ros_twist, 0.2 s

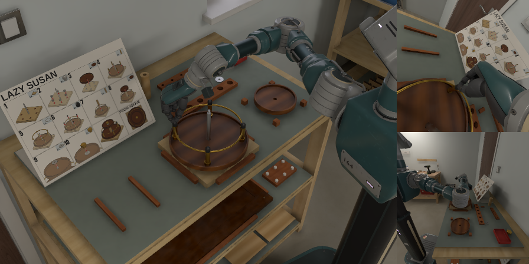R 378 -455 143, 2 -1 -100, 92 -38 2, 0, tips 14 44 124, 17 53 126, 6 44 71, -10 40 63, -21 40 57. Base. Camera 773 458 1066, -33 -63 -70, -89 46 0

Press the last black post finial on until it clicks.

twist: {linear: {x: -0.005, y: 0.000, z: -0.004}, angular: {x: 0.00, y: 0.00, z: 0.00}}
gripper: {position: 0.000}
thumb: {thumb_x: -0.002, thumb_y: -0.020, thumb_z: 0.015}
index: {index_x: -0.003, index_y: 0.022, index_z: 0.014}
middle: {middle_x: 0.000, middle_y: 0.000, middle_z: -0.005}
ring: {ring_x: 0.000, ring_y: 0.000, ring_z: -0.005}
little: {little_x: -0.002, little_y: -0.003, little_z: -0.006}
cmd_vel: {linear: {x: 0.000, y: 0.000}, angular: {z: 0.00}}
